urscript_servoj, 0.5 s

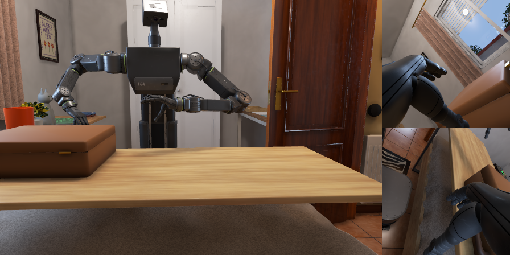R joints 81 135 -124 130 113 -48 -94, 135 -376 875, 0 0 -100, 42 91 0, 81, tips 12 -11 103, 18 89 104, 3 89 106, -11 90 102, -23 86 87. L joints 11 52 -50 133 -57 10 98, 332 -3 988, 26 -78 -57, -18 54 -82, 81, tips 12 10 103, 17 -86 105, 3 -90 105, -11 -90 102, -24 -88 86. Torso joints 746. Base. Camera 1470 128 1090, -99 4 -15, 5 100 0
servoj([1.4177, 2.3515, -2.1689, 2.2684, 1.9699, -0.8422, -1.6461]) # right
rq_move(0) # right
set_thumb([0.012, -0.011, 0.103]) # right
set_index([0.018, 0.089, 0.104]) # right
set_middle([0.003, 0.089, 0.106]) # right
set_ring([-0.011, 0.090, 0.102]) # right
set_little([-0.023, 0.086, 0.087]) # right
servoj([0.1946, 0.9155, -0.8754, 2.3186, -0.9927, 0.1718, 1.7047]) # left
rq_move(0) # left
set_thumb([0.012, 0.010, 0.103]) # left
set_index([0.017, -0.086, 0.105]) # left
set_middle([0.003, -0.090, 0.105]) # left
set_ring([-0.011, -0.090, 0.102]) # left
set_little([-0.024, -0.088, 0.086]) # left
set_torso([0.746])
set_base([0.000, 0.000, 0.0000])

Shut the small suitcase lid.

servoj([1.4171, 2.3510, -2.1686, 2.2689, 1.9691, -0.8425, -1.6445]) # right
rq_move(1) # right
set_index([0.018, 0.089, 0.105]) # right
set_little([-0.023, 0.088, 0.086]) # right
servoj([0.1889, 0.9081, -0.8672, 2.3098, -0.9893, 0.1819, 1.6981]) # left
set_thumb([0.013, 0.009, 0.103]) # left
set_index([0.018, -0.088, 0.104]) # left
set_little([-0.023, -0.087, 0.086]) # left
set_base([0.000, 0.000, 0.0001])
